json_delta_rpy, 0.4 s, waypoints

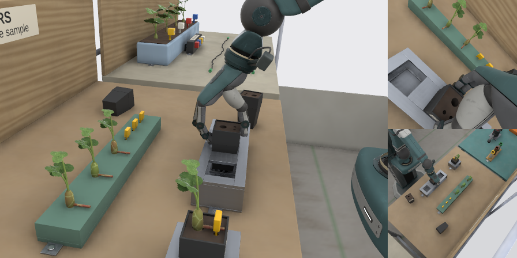R 423 13 903, -31 -2 -95, 95 3 -31, 52, tips 15 12 124, 21 79 125, 4 79 125. Base. Camera 372 654 1199, 16 -90 -41, -98 -20 5

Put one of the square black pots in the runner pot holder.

{"arm": {"position": {"x": 0.3, "y": 0.3, "z": -5.7}, "rotation": {"roll": 0.2, "pitch": -0.2, "yaw": -0.1}, "grip": 0.39, "thumb": {"thumb_x": 0.0, "thumb_y": 7.8, "thumb_z": 0.0}, "index": {"index_x": -0.1, "index_y": -5.5, "index_z": -0.1}, "middle": {"middle_x": 0.0, "middle_y": -3.2, "middle_z": 0.0}}}
